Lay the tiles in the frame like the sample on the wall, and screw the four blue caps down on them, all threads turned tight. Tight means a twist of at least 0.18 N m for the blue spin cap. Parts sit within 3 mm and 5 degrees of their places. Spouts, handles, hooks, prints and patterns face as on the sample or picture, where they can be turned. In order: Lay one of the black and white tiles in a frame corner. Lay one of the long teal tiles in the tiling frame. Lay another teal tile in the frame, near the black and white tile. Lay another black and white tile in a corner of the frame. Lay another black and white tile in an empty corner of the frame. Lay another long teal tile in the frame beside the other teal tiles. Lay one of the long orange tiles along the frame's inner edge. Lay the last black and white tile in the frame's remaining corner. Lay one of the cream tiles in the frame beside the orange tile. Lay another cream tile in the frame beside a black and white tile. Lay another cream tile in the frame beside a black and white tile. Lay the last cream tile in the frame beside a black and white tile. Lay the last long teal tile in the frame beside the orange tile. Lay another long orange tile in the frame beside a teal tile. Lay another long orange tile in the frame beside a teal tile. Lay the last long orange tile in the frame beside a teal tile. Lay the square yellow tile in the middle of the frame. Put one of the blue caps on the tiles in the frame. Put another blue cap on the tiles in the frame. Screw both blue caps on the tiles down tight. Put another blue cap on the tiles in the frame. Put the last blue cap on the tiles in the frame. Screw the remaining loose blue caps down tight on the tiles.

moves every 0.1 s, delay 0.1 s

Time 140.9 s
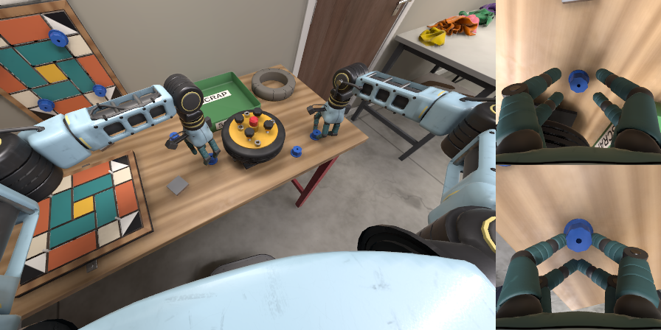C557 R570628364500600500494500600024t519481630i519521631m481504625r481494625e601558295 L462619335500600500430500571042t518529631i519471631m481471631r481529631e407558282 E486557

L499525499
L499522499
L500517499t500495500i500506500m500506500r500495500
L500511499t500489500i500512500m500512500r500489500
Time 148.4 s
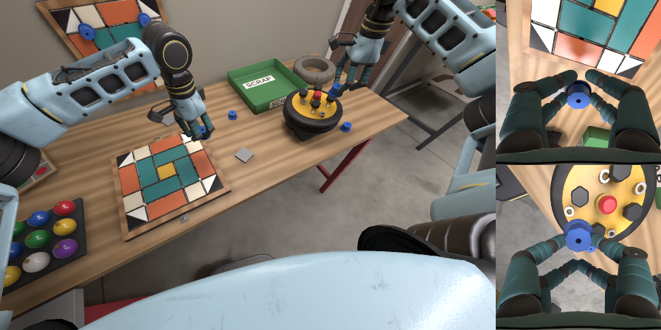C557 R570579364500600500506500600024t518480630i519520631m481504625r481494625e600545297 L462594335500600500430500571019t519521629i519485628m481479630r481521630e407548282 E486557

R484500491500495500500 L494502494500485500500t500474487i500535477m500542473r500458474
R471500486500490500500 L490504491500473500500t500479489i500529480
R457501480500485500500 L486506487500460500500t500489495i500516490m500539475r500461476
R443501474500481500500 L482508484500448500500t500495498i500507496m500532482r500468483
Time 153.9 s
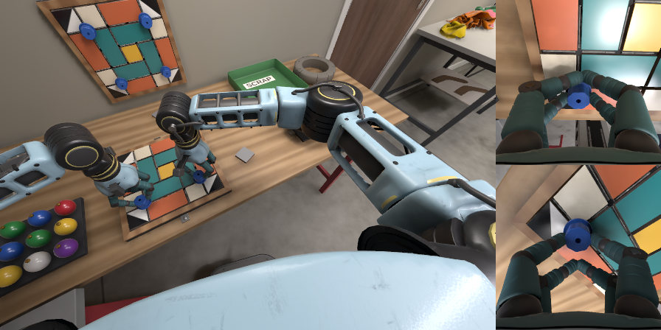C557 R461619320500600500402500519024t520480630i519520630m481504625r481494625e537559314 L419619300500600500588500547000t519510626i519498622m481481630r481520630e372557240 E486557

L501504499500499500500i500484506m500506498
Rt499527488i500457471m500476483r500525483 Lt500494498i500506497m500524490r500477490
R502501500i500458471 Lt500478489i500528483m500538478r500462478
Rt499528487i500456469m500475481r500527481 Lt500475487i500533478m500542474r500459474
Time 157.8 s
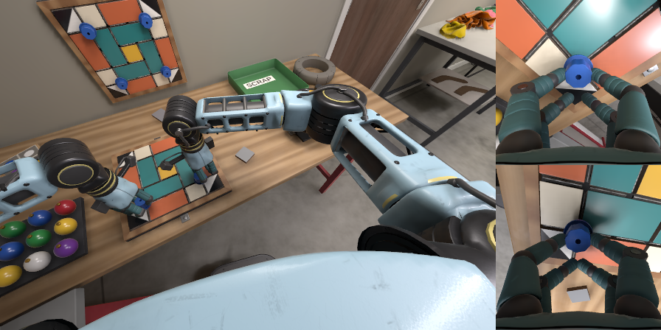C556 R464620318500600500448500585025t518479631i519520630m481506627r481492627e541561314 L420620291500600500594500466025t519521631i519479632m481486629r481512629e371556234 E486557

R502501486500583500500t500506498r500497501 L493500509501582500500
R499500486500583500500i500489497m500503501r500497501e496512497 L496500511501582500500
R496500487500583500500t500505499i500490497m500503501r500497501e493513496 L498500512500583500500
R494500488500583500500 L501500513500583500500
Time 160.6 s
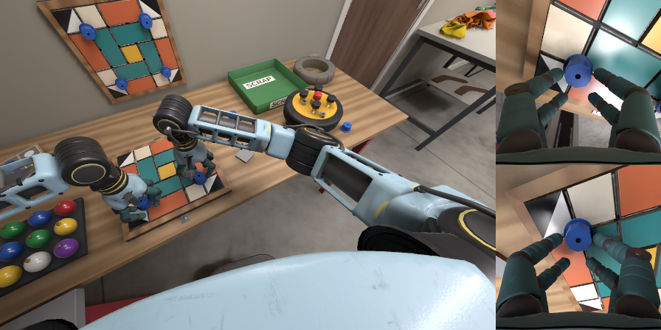C557 R459621320500600500402500482037t519473632i519526631m481519630r481480630e533580306 L425621292500600500564500576037t519526631i519473631m481477630r481522630e372554239 E486557

R497499497500473500500r500497501 L503500503500473500500
R494499496500450500500 L505500507500449500500m500499500
R492499493500432500500m500502501 L504499510500431500500
R492499491500424501500r500499500e494490503 L503499512500422500500
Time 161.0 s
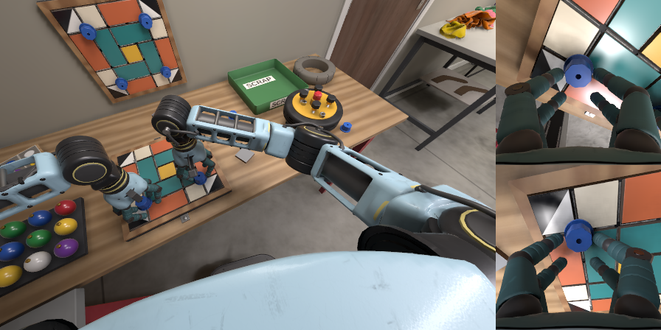C557 R459621319501600500408500460036t519474632i519526631m481524631r481476631e533579307 L426621293500600500546500589036t519526631i519474631m481475631r481525631e372555240 E486557

R494499489500421501500 L500499512500419500500e503502509
R496499487500419501500 L498499512500418500500e502501507
R499499486500419500500 L495499510500418500500e502500505
R501500486500419500500 L493500508500418500500e501501502
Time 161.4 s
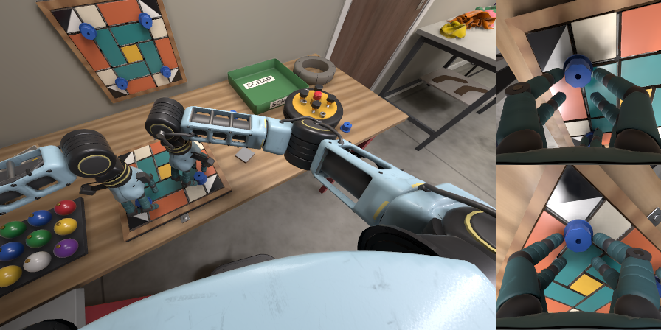C557 R456621316500600500479500402036t519474632i519526631m481526631r481475631e532575308 L426621298500600500453500588036t519526631i519474631m481475631r481525631e373555243 E486557

R504500487500419500500 L491500506500418500500
R507500488500419500500 L489500504499418500500
R510499490500419500500 L488499502499418500500
R512499491500419500500 L488499499499418500500e498499493
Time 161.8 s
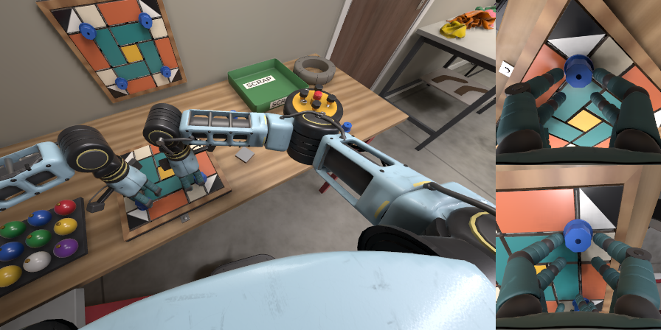C557 R456621313500600500553500415036t519474632i519526631m481526631r481475631e533572309 L423621300501600500405500530036t519526631i519474631m481475631r481525631e373556243 E486557

R513499494500419500500 L489499496500418501500
R514499496500419500500 L490499493500418501500
R514500499500419500500 L492499490500418501500
R514500502500420500500 L494499489500418500500
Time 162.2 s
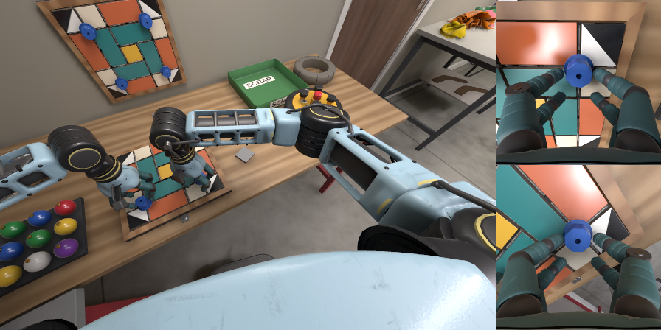C557 R460621310500600500599500486036t519474632i519526631m481526631r481475631e536569312 L419621299500600500417500445036t519526631i519474631m481475631r481525631e372556240 E486557

R513500505500419500500 L496499488500418500500
R511499508500419500500e510493504 L499500487500418500500e497499489
R509499509500419500500 L501500486500417500500e498498490
R507499511500419500500 L504500487500417500500e499497494
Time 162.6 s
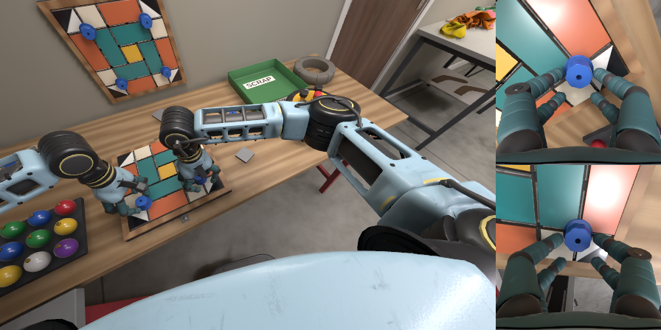C557 R464621312500600500574500567036t519474632i519526631m481526631r481475631e540565313 L417621296500600500490500400036t519526631i519474631m481475631r481525631e371556236 E486557

R504499511500419500500 L507499488499417500500e499499496
R502500512500419500500 L509499490499418500500
R499499512500419500500 L512499492500418500500
R496500511500419500500 L513500494500418500500
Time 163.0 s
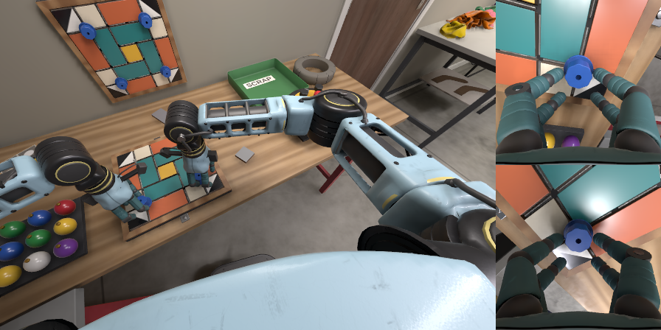C557 R465620315500600500496500600036t519474632i519526631m481526631r481475631e542563314 L418620292500600500572500430036t519526631i519474631m481475631r481525631e371555234 E486557

R493499509500419500500 L514499497500418500500
R492499508501423500500t500506500i500494500m500494500r500505500 L513499499500422500500t500494500i500507500m500507500r500495500
R494499505501438500500 L511499500500437500500i500510500m500510500
R496499503500456500500t500506500i500494500r500505500 L508500500500455500500t500494500i500505500m500504500r500495500
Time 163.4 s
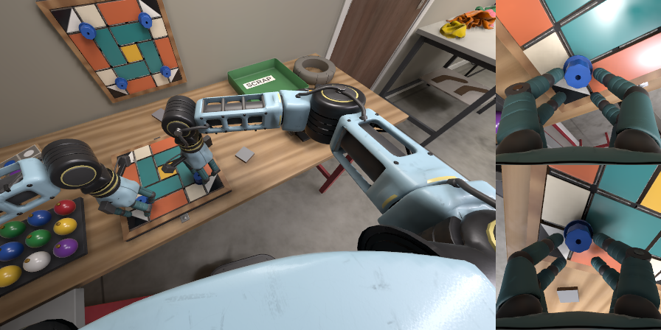C557 R463620319500600500421500561035t519475632i519526631m481525631r481475631e539560314 L422620291500600500599500511034t519525631i519475631m481475631r481525631e371557235 E486557

R498499501500475500500t500504500i500494500m500494500r500505500 L505500500500474500500t500494500i500500499m500505500r500495500
Rt500501499i500499499m500495500r500505500 Lt500499499i500500499m500503500r500495500
Rt500503499i500496499m500498499r500502500 L502499500t500497499i500505499m500502500r500498500
Rt500506498i500491497m500494498r500505498 Lt500495498i500511498m500505498r500495498
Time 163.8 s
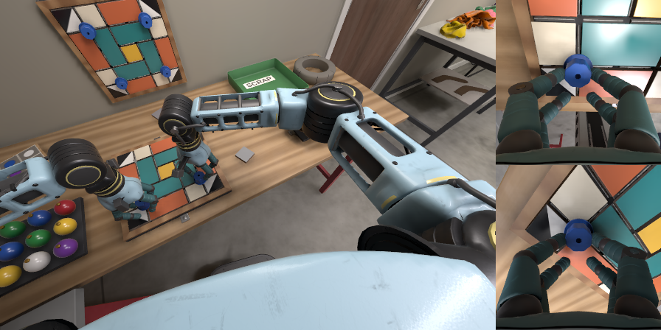C557 R462620320500600500404500527027t519479632i519522632m481518631r481481631e538559314 L424621291500600500588500548027t519520632i519477631m481482631r481519631e371558236 E486557

hold
Rt500506498i500490497r500504498 Lt500494498m500504498r500496498
R502500499500505500500 L500499499500506500500
R505500497500526500500 L497500498500527500500e499494498
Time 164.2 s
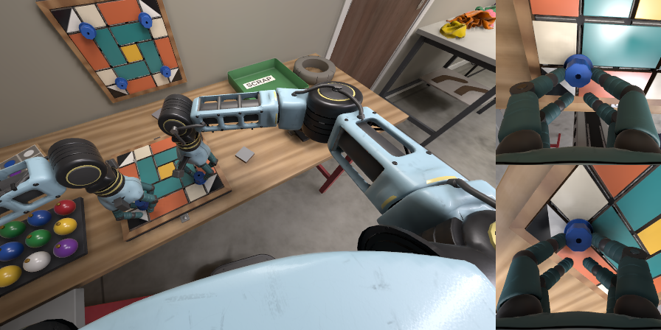C557 R462620320500600500403500526025t519480631i519521631m481513630r481486629e538559314 L424620291500600500587500549026t519520631i519479632m481487629r481514629e371558236 E486557

R508500495500550500500 L493500497500551500500
R510499493500568500500 L490499498500569500500
R509499490500576500500 L489499499500577500500
R508499489500579500500e507510500 L489499502501581500500
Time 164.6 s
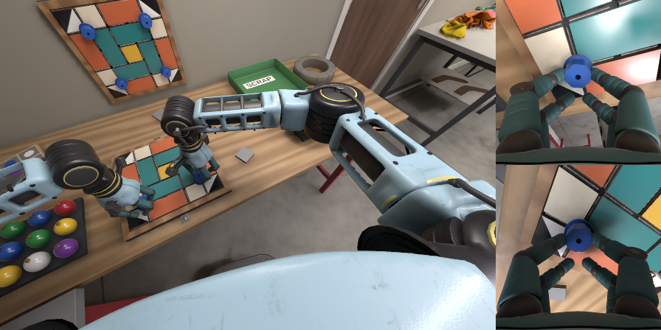C557 R463621319500600500422501562025t518480631i519521631m481512630r481487629e539560314 L422621291500600500600500509025t519520631i519479632m481487629r481514629e371557235 E486557

R506500488500580500500 L489500505501582500500
R503500487500581500500 L491500508501582500500
R500500487501581500500 L493499510500582500500
R497500487500581500500 L495499511500582500500e501497508
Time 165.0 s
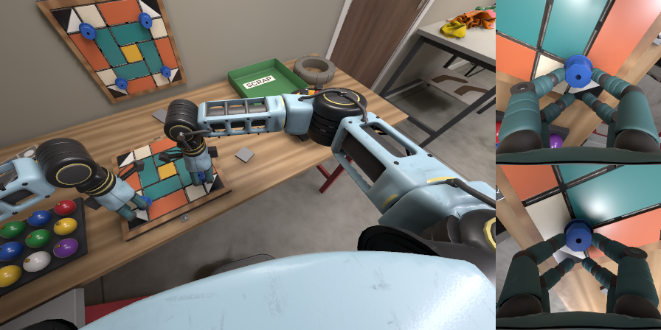C556 R465621315500600500496500600025t518480631i519521631m481512629r481487629e541563314 L418621292500600500571500430025t519520631i519479632m481487629r481514629e371556233 E486557

R495500488500581500500 L498499512500583500500
R493500490500581501500 L501499513501583500500
R491499492500581500500 L504500512501583500500
R490499495500581500500 L506500511501582500500
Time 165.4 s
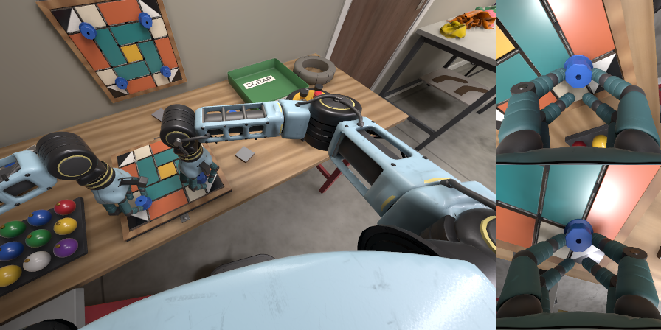C556 R463621312500600500574500567025t518480631i519521631m481512629r481487629e540566313 L417621296500600500490500401025t519521631i519479632m481487629r481514629e371556236 E486557

R489500497500581500500 L509499510500582500500e504498516
R489500500500582500500e487512493 L511499508500582500500
R489500503501581500500e487512492 L513499506500582500500
R491500505501581500500 L514500503501582500500
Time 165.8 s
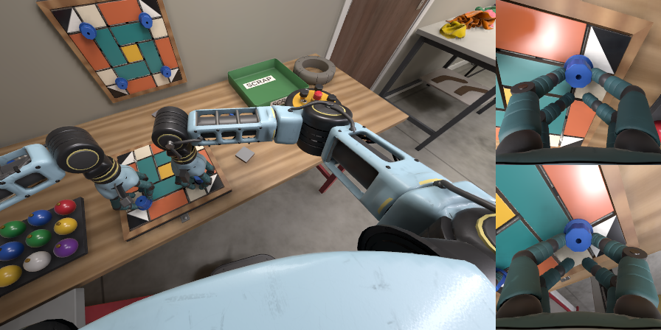C556 R459621311500600500597500475025t518480631i519521631m481512629r481487629e535570311 L420621300500600500411500455025t519521631i519479632m481487629r481514629e373556241 E486557

R492499507501581500500 L514499500501582500500
R494499509500581500500 L514499497501583500500
R496500511500581500500 L513499494500583500500
R499500512500581500500 L512499492500582500500
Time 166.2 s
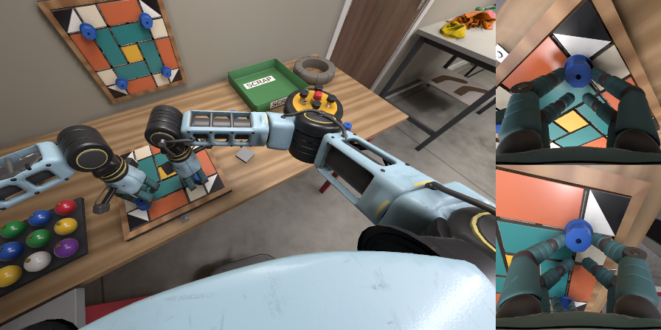C556 R457621313500600500553500415025t518480631i519521631m481512629r481487629e533572310 L423621300500600500405500531025t519521631i519479632m481487629r481514629e373556243 E486557

R502499512500581500500 L510500490500582500500e499496500
R505499512501581500500 L508500488500582500500
R507499510500581500500 L505499487500582500500
R510500509500581500500 L502499486500582500500
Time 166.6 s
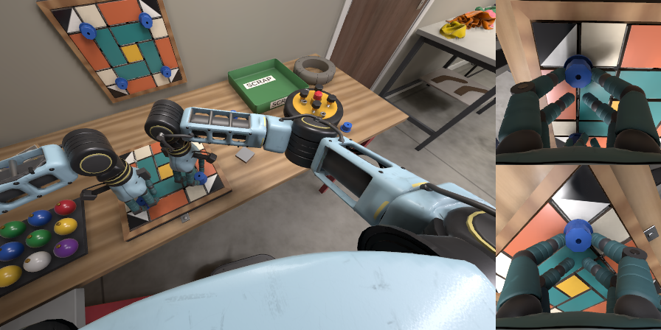C557 R456621317500600500468500405025t518480631i519521631m481512629r481487629e532575308 L426621297500600500464500593025t519520631i519479632m481487629r481514629e373555243 E486557

R511500507500577500500t500504499i500494498e504516494 L500499487501578500500t500496499i500506498
R510499505500562500500t500501500i500498500 L499499489501563500500t500499500i500502500
R508499502501544500500t500498500i500501500m500501500r500499500 L499499493500545500500t500501500i500499500m500499500r500501500
R505500501501525500500t500496500i500503500m500504500r500496500 L499499496500526500500t500504500i500497500m500496500r500504500
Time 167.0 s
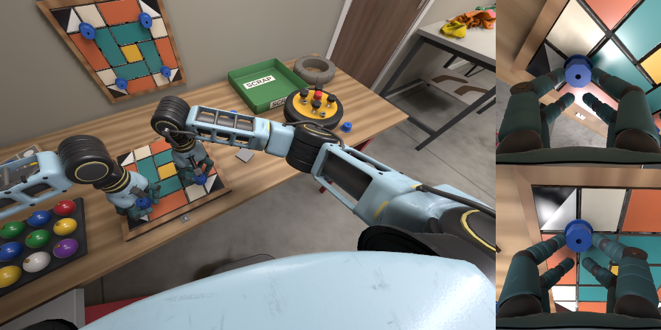C557 R459621319500600499409500459026t518480631i519522631m481512629r481487629e533579307 L426621293500600500545500589026t519521631i519479632m481487629r481514629e372555240 E486557

Rt500494500i500505500m500507501r500493501 L500500498t500505500i500495500m500493501r500507501
R502500500500505500500i500505499m500510501r500491501 Lt500505500i500495499m500490501r500509501
Rt500498500i500502499m500509501r500492501 Lt500502500i500498499m500491502r500508502
Rm500507501 Lr500506501
